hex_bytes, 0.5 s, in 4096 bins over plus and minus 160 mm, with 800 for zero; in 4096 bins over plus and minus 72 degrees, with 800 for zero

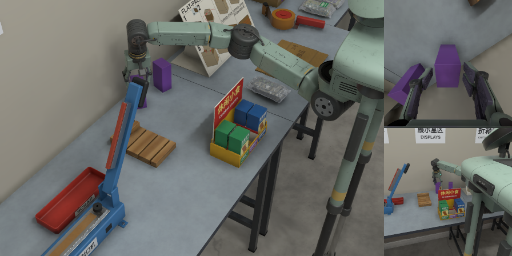R -188 1182 1542, -7 97 22, -96 0 -29, 64. Base. Camera 2098, 1 68 74, 100 -1 0

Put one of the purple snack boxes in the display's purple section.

802802805800800800A38800800800
